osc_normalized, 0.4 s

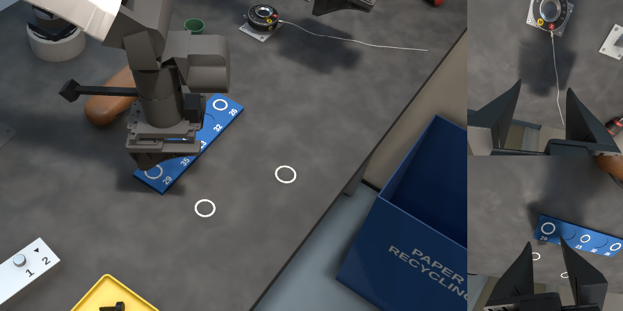R 325 -155 69, 11 8 -99, -47 88 2, 47. L 399 296 109, -5 -1 -100, -4 100 0, 75. Camera 665 -558 747, -27 55 -79, 85 52 8

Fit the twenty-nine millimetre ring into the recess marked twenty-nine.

[-0.014, -0.323, 0.290, 0.015, -0.094, -0.330, -0.26, 0.000, 0.000, 0.000, 0.000, 0.000, 0.000, -1.00]
